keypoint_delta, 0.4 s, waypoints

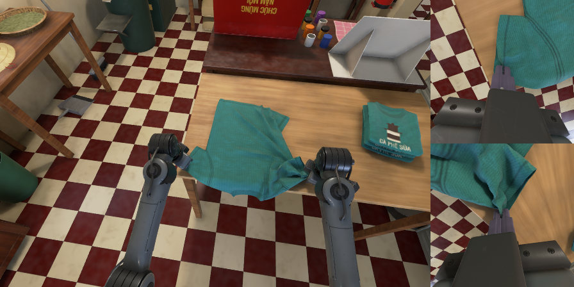R 346 683 285, 17 97 18, 50 -24 83, 4. L -116 707 354, 16 97 21, 80 0 -60, 2. Base. Head 8 58. Camera 1506, 0 85 53, 100 0 0

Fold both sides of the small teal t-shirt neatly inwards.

R506512502498501497504499504 L500500500497500503504500497 E499500
